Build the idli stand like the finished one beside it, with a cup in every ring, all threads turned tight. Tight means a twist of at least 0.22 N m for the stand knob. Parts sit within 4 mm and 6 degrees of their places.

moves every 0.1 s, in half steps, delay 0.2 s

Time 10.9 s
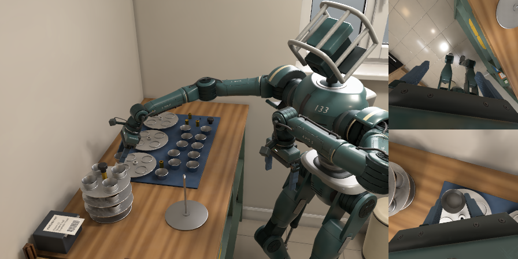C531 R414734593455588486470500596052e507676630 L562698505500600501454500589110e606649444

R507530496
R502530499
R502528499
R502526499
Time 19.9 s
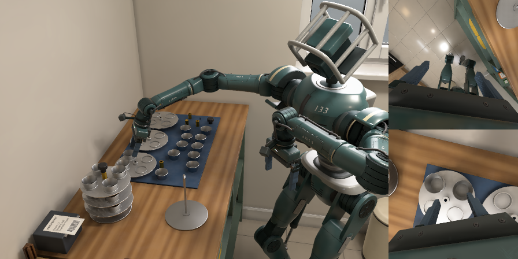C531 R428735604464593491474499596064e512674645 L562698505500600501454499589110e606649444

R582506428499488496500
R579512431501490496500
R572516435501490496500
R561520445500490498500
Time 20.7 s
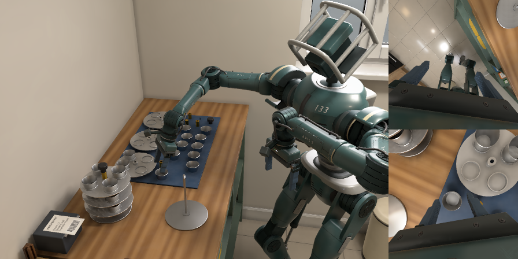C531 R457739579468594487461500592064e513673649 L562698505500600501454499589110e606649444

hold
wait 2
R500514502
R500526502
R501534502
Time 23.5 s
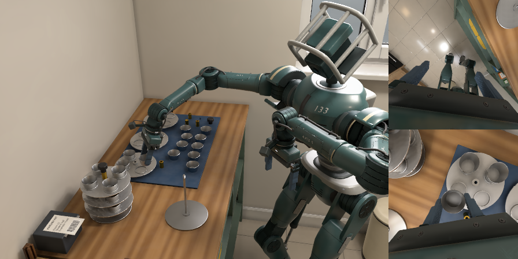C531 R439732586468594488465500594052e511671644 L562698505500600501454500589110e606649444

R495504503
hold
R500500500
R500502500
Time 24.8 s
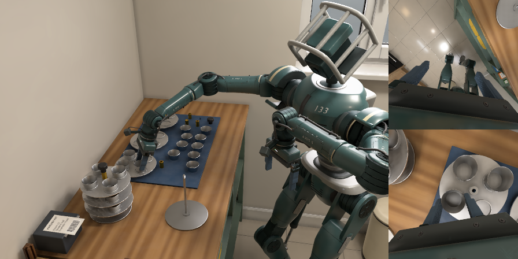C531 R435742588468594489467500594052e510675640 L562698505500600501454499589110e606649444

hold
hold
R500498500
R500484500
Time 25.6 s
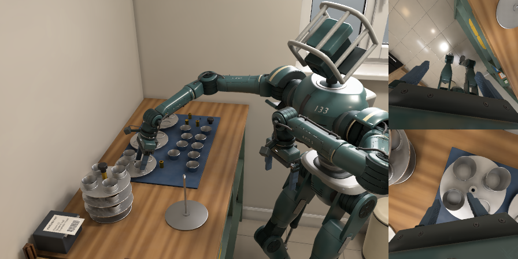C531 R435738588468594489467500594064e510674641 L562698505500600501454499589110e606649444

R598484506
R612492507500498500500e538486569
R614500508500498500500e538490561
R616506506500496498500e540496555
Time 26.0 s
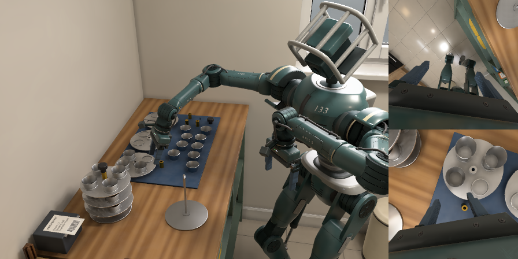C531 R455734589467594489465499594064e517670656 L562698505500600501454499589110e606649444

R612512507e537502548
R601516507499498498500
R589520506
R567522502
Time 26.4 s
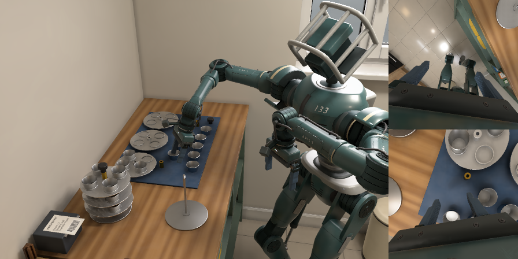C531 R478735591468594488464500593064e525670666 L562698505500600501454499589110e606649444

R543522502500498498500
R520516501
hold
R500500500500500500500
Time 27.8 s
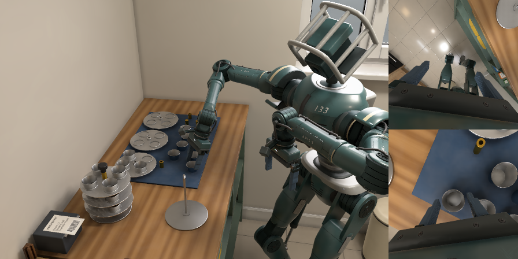C531 R489745591469594485455500589064e527673669 L562698505500600501454499589110e606649444

hold
R500500500500500500479
hold
hold
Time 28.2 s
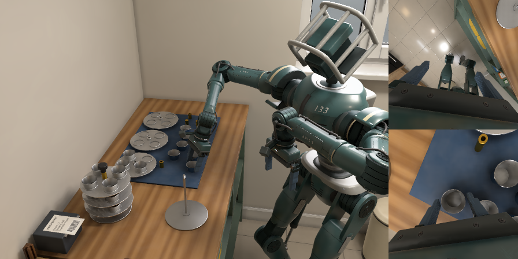C531 R489747591469594485455500589063e527674668 L562698505500600501454499589110e606649444

hold
R500496500
R500482500
R496464501
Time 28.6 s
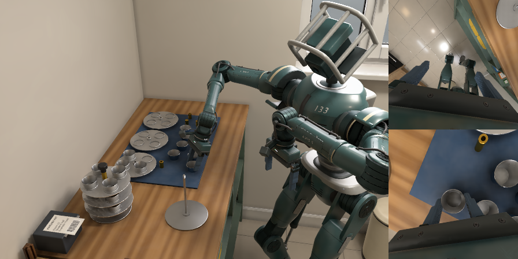C531 R489747591469594485455500589052e527673668 L562698505500600501454499589110e606649444

R482454506500502500500
R464450512500504500500
R435458521500508500500
R410466529500512500500
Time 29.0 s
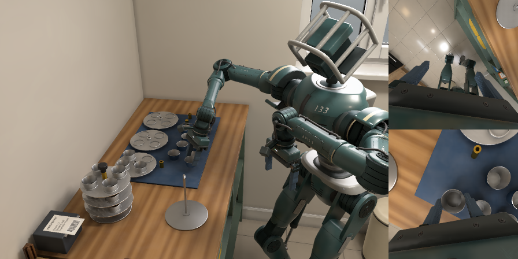C531 R487740592469594485456500590052e528672669 L562698505500600501454499589110e606649444

R397478534500512500500e482488483
R392484535502514500500
R392492535501514502500
R394496535501514502500
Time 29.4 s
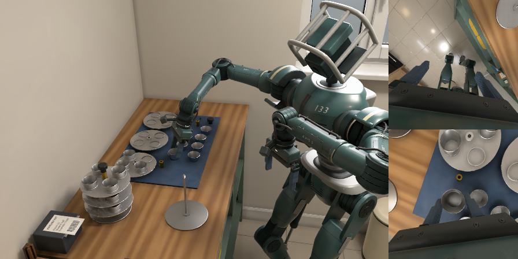C531 R468733598469594487463500593052e526670668 L562698505500600501454499589110e606649444

R401500533500512502500
R415504528500510500500
R437508521502508500500
R457510514501506502500
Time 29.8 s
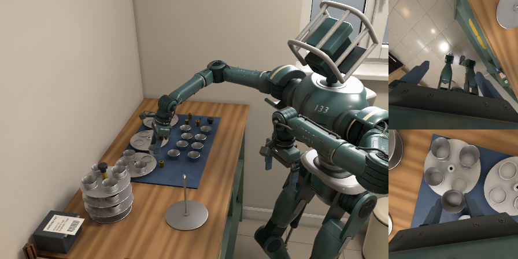C531 R447732604468594490472500596052e520670661 L562698505500600501454500589110e606649444

R480508507
hold
hold
hold
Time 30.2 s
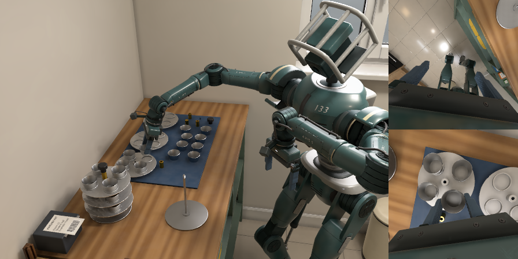C531 R439734607467594492475499597052e517671655 L562698505500600501454499589110e606649444

R500512500
R500522500
R500528500
R500526500
R500526500
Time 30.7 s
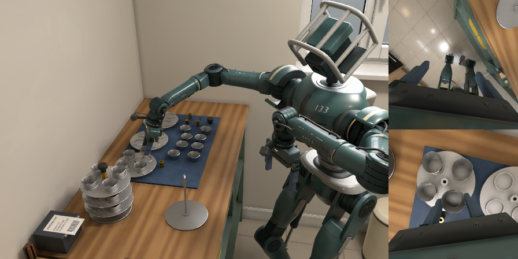C531 R439736607467594492475499597052e517672655 L562698505500600501454499589110e606649444

R500524500
R500516500
R500508500500500500512
hold
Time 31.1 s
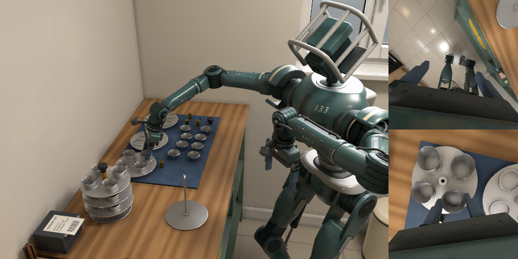C531 R439742607467594492475499597052e516674654 L562698505500600501454499589110e606649444

hold
hold
R500498500
R500486500e500488502
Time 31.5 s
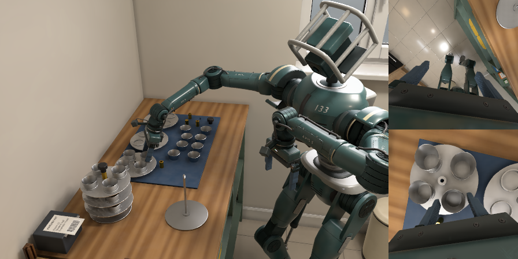C531 R439743607467594492475499597064e516674654 L562698505500600501454499589110e606649444

R502472500
R514462503
R532462506498502500500
R555472512
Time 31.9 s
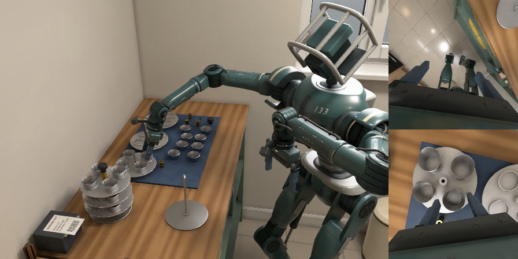C531 R439739607467594492475499597064e517672655 L562699505500600501454500589110e607650444

R577484515500502498500
R588498518500502498500
R591508516500504500500
R581518516
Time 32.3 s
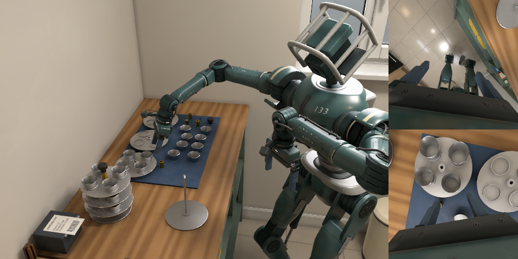C531 R452734610467594492477500597064e523670664 L562698505500600501454499589110e607650444

R567524513
R543526509
R526524504
R512514503
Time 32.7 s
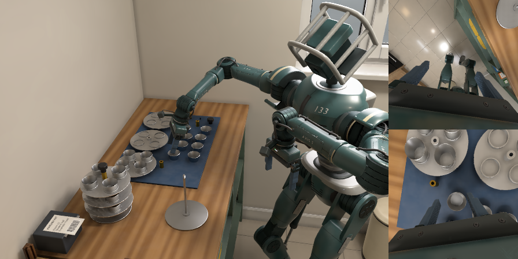C531 R467738613466594493478499598064e532671673 L562698505500600501454499589110e607650444

R504506499
hold
hold
R495514505
R490526508500502500500
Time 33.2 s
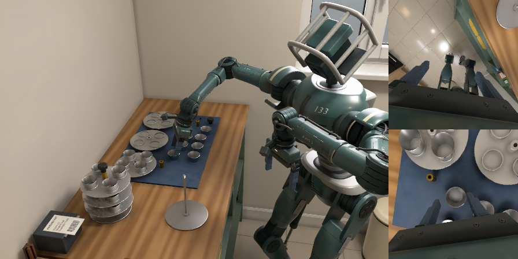C531 R470740613466594493478500598064e534672675 L562698505500600501454499589110e607650444

R492532506
R497530503
R501520502
R500506500
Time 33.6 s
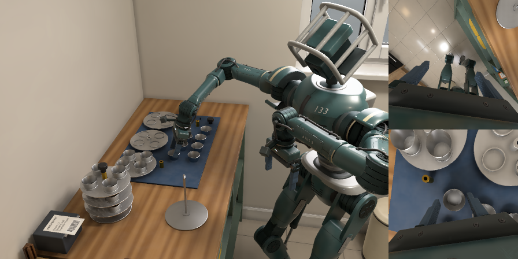C531 R468745614467594493479499598064e532673674 L562698505500600501454500589110e607650444

hold
R500500500500500500479
hold
R500500500
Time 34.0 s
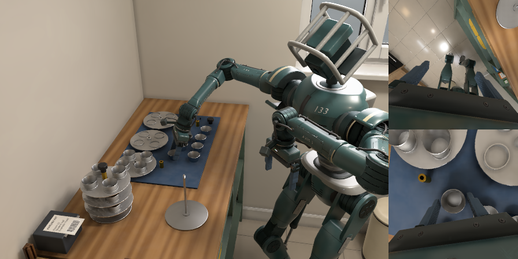C531 R468747614466594493479500598064e532673674 L562698505500600501454499589110e607650444

hold
R500496500
R500482500e501490502
R496464501
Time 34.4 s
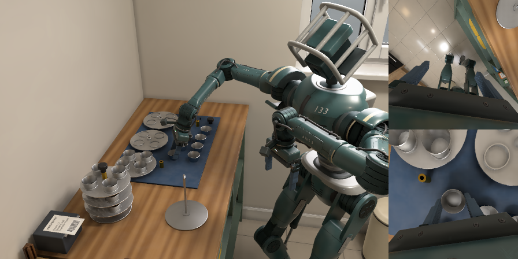C531 R468747614466594493479500598052e532673674 L562698505500600501454499589110e607650444

R485452509
R470452521500502498500
R443458537500506500500
R421468550500508500500
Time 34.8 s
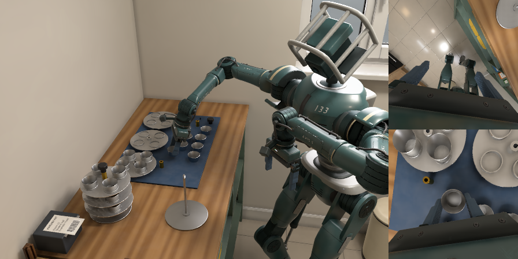C531 R466739616466594493479500598052e533671674 L562699505500600501454499589110e606649444

R411478560500508500500
R408486564500508500500
R405492565502510500500
R408498562501510502500
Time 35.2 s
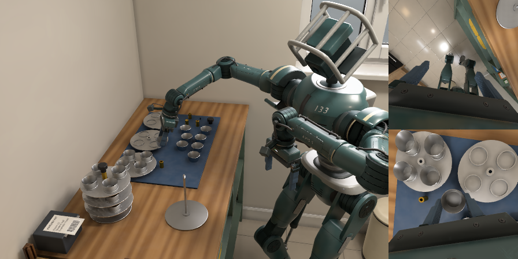C531 R450733626467594495484500599052e529670670 L562698505500600501454499589110e606649444

R416500557501508502500e456500452
R425504551501506502500
R445508538502506500500
R463512526
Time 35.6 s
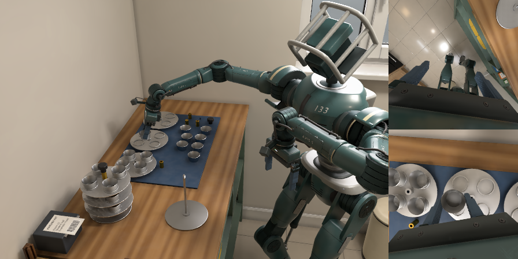C531 R431733638467594497490500600052e520671660 L562698505500600501454499589110e606649444

R483508512
hold
hold
R501510494
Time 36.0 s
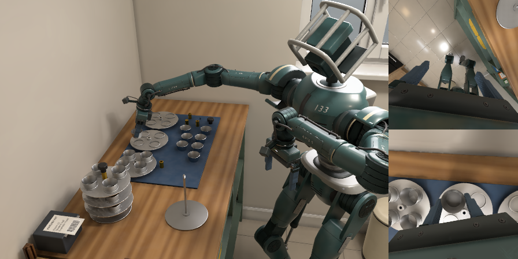C531 R425734643467594498493500600052e517672655 L562699505500600501454500589110e606649444

R504520491
R504526491
R502526499
R500526500
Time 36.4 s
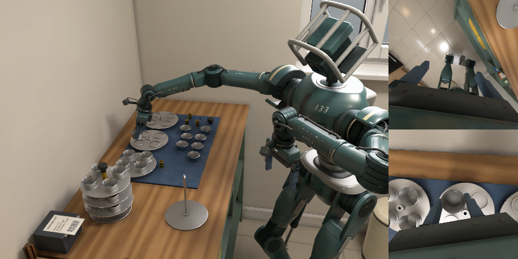C531 R425737641466594498493499600052e517673655 L562698505500600501454499589110e606649444

R500524500
R500518498
R500508500500500500512
R500502500
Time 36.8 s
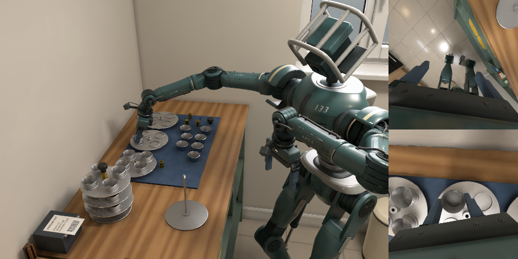C531 R425742641466594498493499600052e517675654 L562698505500600501454499589110e606649444

hold
hold
R500498500
R500486500
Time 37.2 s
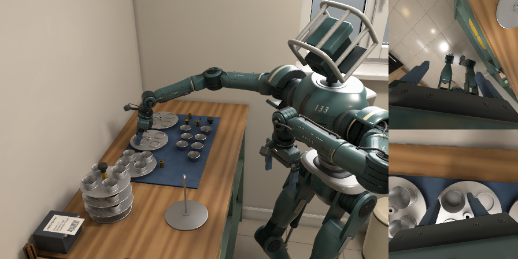C531 R425743641466594498493499600064e516675654 L562698505500600501454499589110e606649444

R502470499
R515466491
R533468483498498500500
R557476471498496500500
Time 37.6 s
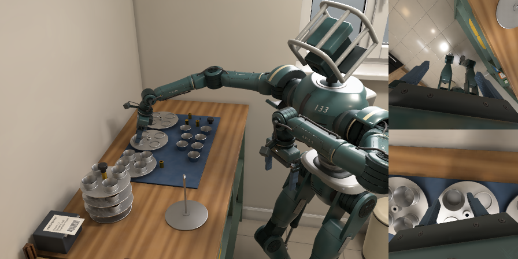C531 R427738641466594498493499600064e518673656 L562698505500600501454499589110e606649444

R578484462500494500500
R590490454500492500500
R595494451500492500500
R595498450498492500500
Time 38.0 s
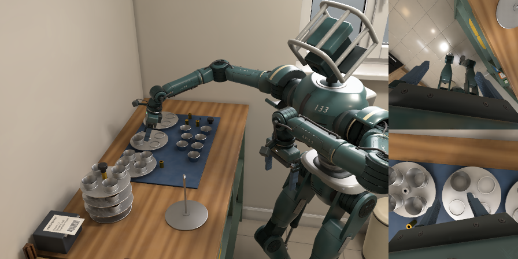C531 R439734635466594497489500599064e524671665 L562698505500600501454499589110e606649444

R595500450498494500500
R597504452498494500500
R597506450500492498500
R595510451500492498500
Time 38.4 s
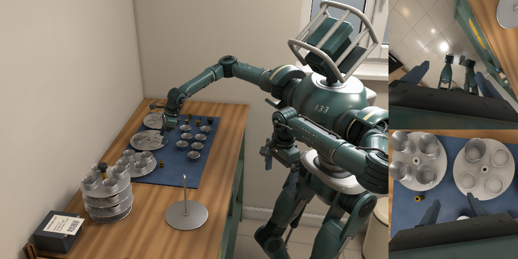C531 R459734625466594495484500599064e534670675 L562698505500600501454499589110e606649444

R593512451500492498500
R585514457498494500500
R573516463498494500500
R552520474
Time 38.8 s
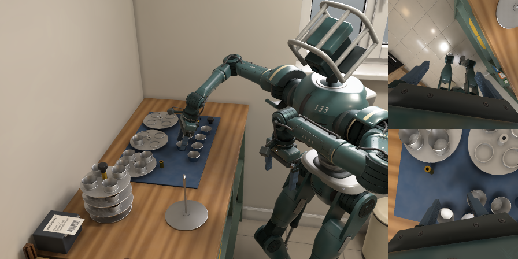C531 R479736615466594493479499598064e539670679 L562698505500600501454499589110e606649444

R533520483500496498500
R515512491
R505504497
hold
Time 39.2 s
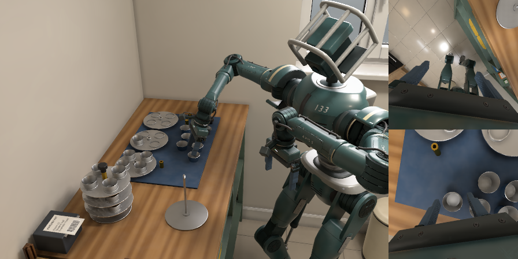C531 R489740610467594492476500597064e541671680 L562698505500600501454499589110e606649444

hold
R505514497
R509528496
R507536496
R502532499
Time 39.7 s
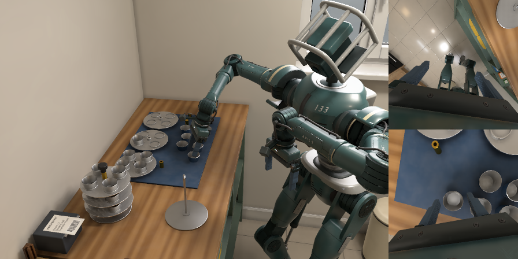C531 R489741610467594492476500597064e540671680 L562698505500600501454499589110e606649444

R500520500
hold
hold
R500500500500500500479
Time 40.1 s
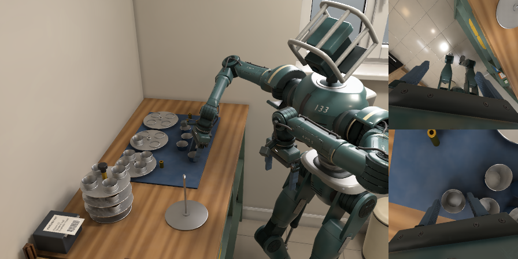C531 R490747610467594492476500597064e539672679 L562698505500600501454499589110e606649444

hold
hold
hold
R502496500
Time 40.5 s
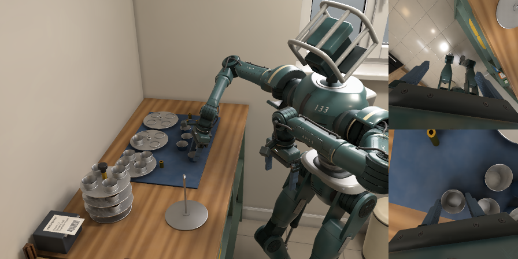C531 R490747610467594492476500597053e539672679 L562698505500600501454499589110e606649444

R500480500
R498464501
R485456511500502500500
R469458525500504500500
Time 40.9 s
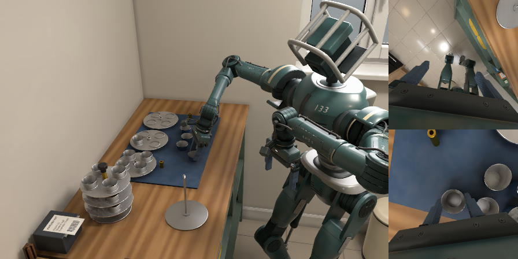C531 R490746610467594492476500597053e539672679 L562698505500600501454500589110e606649444

R445464546500508500500
R429472563500510500500
R418478572500510500500
R413484575500510500500
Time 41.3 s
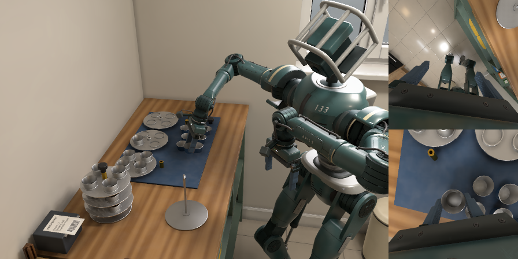C531 R482736617467594493480500598053e542670681 L562698505500600501454499589110e606649444

R410488579502510500500
R413492577501510502500
R413496577501512502500
R413496575501512502500
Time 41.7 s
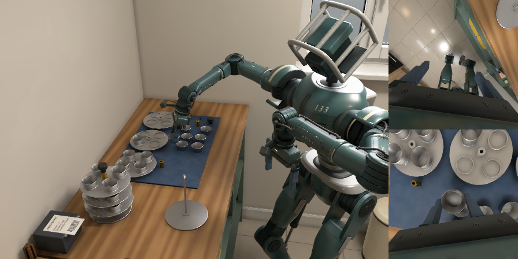C531 R466733630467594495486500599053e541670680 L562698505500600501454499589110e606649444

R411498575502510500500
R414502573500510500500e451502463
R421504569500510500500e451498459
R429504563501510502500e451502455
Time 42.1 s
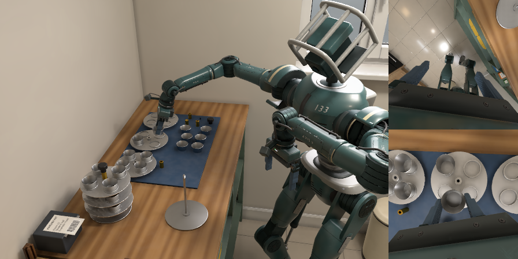C531 R445732648466594498495500600053e532671673 L562698505500600501454499589110e606649444

R445506548e459508459
R463508532502504500500e469510466
R482506516
hold
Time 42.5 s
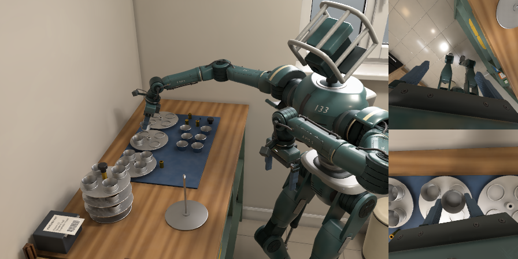C531 R432733658466594499500501600053e525672666 L562698505500600501454499589110e606649444

hold
hold
R500512498
R499524498
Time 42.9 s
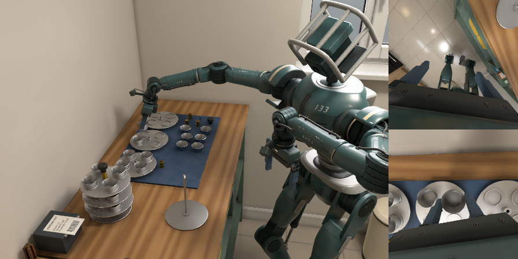C531 R430734660466594500501500600053e523673664 L562698505500600501454499589110e606649444

R499530498
R500526500
R502526500
R500522500
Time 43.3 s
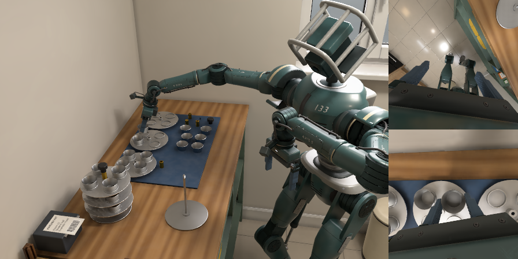C531 R430739660466594500501500600053e522674663 L562698505500600501454499589110e606649444

R500516500
R500508500500500500511
hold
hold
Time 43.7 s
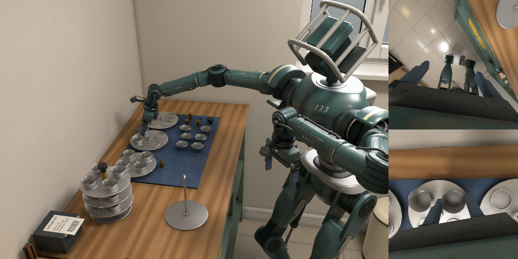C531 R430743660466594500501500600054e522676662 L562698505500600501454499589110e606649444

hold
R500498500
R500486500
R502472499
R515466491
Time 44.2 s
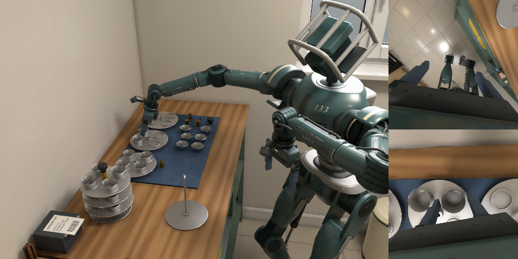C531 R430742660466594500501500600064e522675662 L562698505500600501454500589110e606649444

R535470482500498500500
R559476469
R578484460500496500500
R590490452
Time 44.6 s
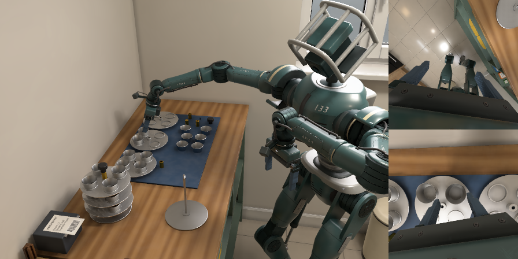C531 R435736658466594500500500600064e526673667 L562698505500600501454499589110e606649444

R595494450498496500500
R596498448498494500500
R597502448
R597504448500496498500
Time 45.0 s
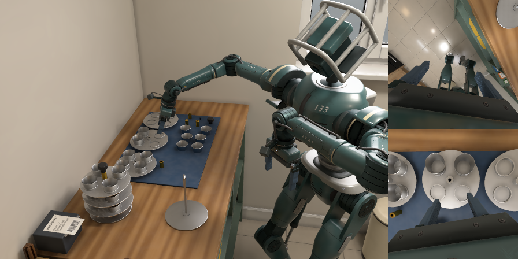C531 R453734648465594499498500600064e538670678 L562698505500600501454499589110e606649444

R597506448499494498500
R595510450499494498500
R595512450e537498517
R586514453500496500500e528500513
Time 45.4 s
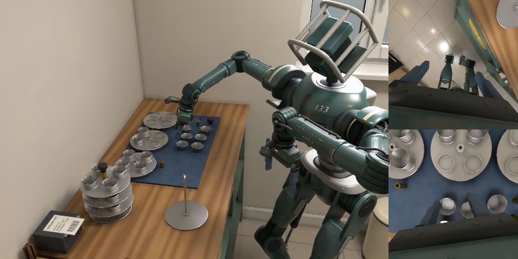C531 R474735638466594498494500600064e549669685 L562698505500600501454499589110e606649444

R574518461500496500500e518502509
R552520472499496498500
R533520482
R516512492
